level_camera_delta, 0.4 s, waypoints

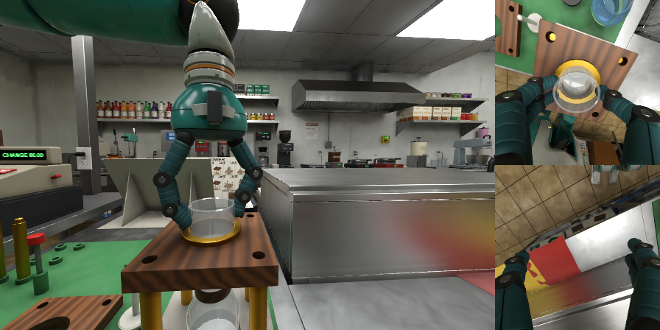R 391 -76 58, 0 100 0, -95 0 33, 126, tips 0 -75 146, 12 74 147, -12 74 147. L -44 70 207, 1 100 0, 95 -1 31, 48, tips 0 33 145, 12 -32 146, -12 -33 146. Base. Head 19 4. Camera 283, 0 7 100, 100 0 0

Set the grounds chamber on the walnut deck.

R500500500 L500500500500500500515t500510500i500490500m500491500 B500500500
